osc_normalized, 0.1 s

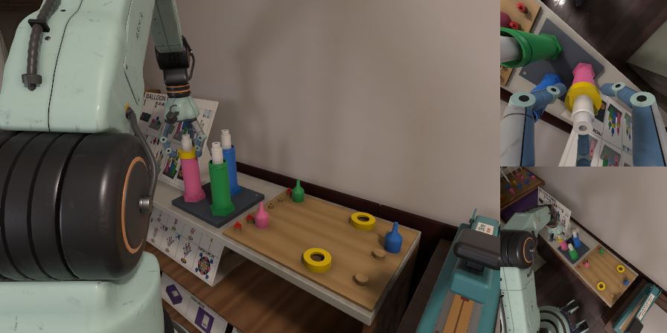R 291 484 166, 1 0 -100, -36 93 0, 61, tips 0 -39 147, 33 19 146, -34 19 146. Base. Camera -22 -268 448, 52 75 -40, 81 -59 -5

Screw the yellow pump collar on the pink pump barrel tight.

[0.002, -0.002, 0.001, 0.001, 0.000, 0.313, 0.13, 0.000, 0.000, 0.000, 0.000, 0.000, 0.000, 0.000, 0.000, 0.000, 0.000, 0.000, 0.000]
